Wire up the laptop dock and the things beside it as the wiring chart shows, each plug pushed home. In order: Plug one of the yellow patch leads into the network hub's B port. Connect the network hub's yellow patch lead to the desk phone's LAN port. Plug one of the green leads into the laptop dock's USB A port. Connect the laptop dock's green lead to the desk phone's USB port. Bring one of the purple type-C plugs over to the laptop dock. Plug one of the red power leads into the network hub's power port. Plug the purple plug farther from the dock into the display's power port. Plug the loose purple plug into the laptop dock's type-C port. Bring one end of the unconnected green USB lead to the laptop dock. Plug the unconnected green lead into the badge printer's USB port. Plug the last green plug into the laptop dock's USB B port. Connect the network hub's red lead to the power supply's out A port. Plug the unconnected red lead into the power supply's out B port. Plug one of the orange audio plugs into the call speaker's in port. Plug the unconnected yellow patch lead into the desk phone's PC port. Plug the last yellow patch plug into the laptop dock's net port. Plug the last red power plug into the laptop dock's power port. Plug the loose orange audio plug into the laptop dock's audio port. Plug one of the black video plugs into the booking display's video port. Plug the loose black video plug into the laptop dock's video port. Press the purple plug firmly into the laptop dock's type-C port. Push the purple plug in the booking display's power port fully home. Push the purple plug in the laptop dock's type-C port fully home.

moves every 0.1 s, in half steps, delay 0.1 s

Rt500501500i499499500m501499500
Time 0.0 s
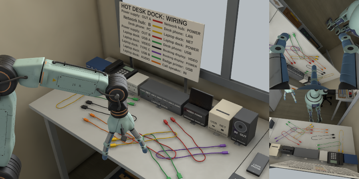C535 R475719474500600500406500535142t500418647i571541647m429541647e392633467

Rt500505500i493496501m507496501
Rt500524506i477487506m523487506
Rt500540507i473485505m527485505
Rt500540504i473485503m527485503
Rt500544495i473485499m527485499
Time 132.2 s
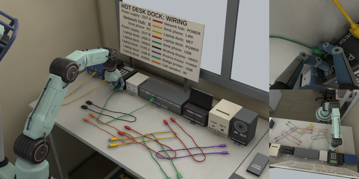C535 R453789659505600507555491583031t500529602i518510647m482510647e405704584

hold
R500500500i500501499m500500499
R500498500m499499500
Ri501500500
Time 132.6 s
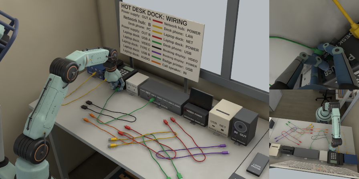C535 R453789659505600507555491583030t500528602i517511646m483511646e405704584

hold
hold
Ri499499500
hold
hold
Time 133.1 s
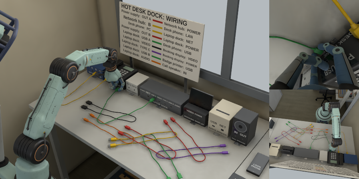C535 R453789659505600507555491583030t500528602i517510646m482510646e405704584

hold
hold
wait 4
Ri500500501
hold
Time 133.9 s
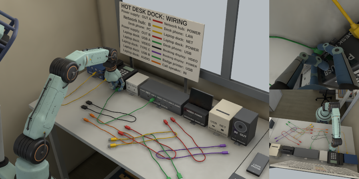C535 R453789659505600507555491583030t500528602i517510646m482510646e405704584

hold
Ri491495500m508496500
hold
hold
Ri489495497m511495498
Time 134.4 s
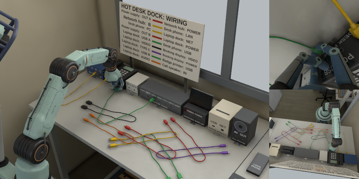C535 R453789659505600507555491583025t500528602i514507648m484508648e405704584

Ri485493495m515493496
Ri481492492m517494495
Ri478493489m521494492
Ri475496486m525495488
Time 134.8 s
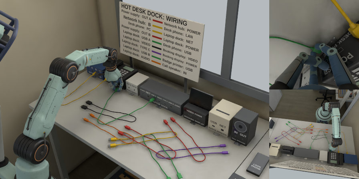C535 R453788659505600508555491583022t500529602i513503649m485505649e405704583

Ri475500487m525498487
hold
hold
hold
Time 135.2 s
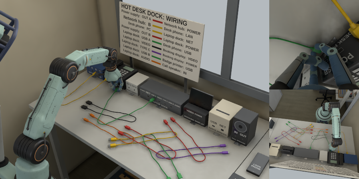C535 R453788659505600507555491583022t500528602i513503648m486505649e405704583

R498498497
R494492494500502500500
R492482491500510500500
R492474491500516500500
R496472498500516500500
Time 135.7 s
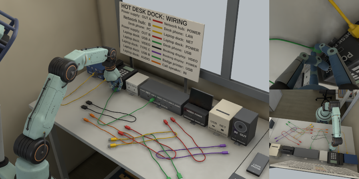C535 R452787658505600507558491581022t500528602i513503648m486506649e404702582

R503476505498514501500
R507486508
R506496506
R502498503
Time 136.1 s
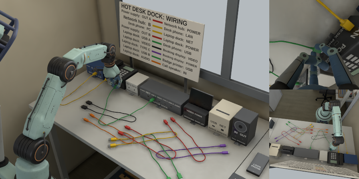C535 R452782658506600506566492575022t500529602i513503648m486506649e404702582

hold
hold
hold
hold
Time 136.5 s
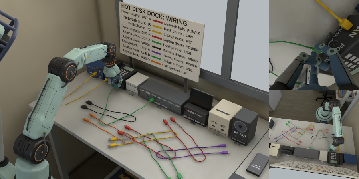C535 R452781659506600506566492575022t500528602i513503648m486506649e404702582

hold
R500500500500502500500
R504498500502508503500
R507496500503514505500
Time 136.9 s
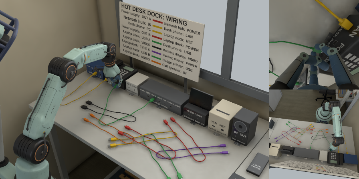C535 R452781659505600506567492574022t500529602i513503648m486506649e404702582

R506498503500510504500
R505498504
R504500507500502500500
R503500505
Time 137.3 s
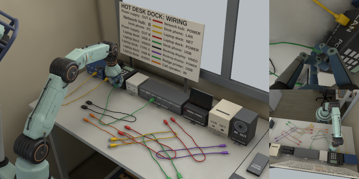C535 R454781659503600506571493570022t500528602i513503648m486506649e406704583

R503500505
R505500504
R506500506
R500500500
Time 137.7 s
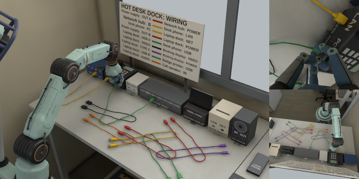C535 R454781660503600506571493570021t500529602i513502648m486506649e406705584

hold
hold
hold
hold
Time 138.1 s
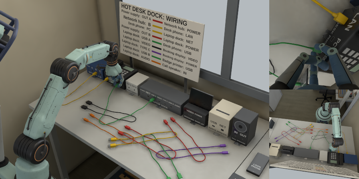C535 R454781660503600506571493570021t500528602i512502648m486506649e406705584

hold
R498500501504504495500
R499502503508508493500
R499500503509510492500
R500500504511508491500
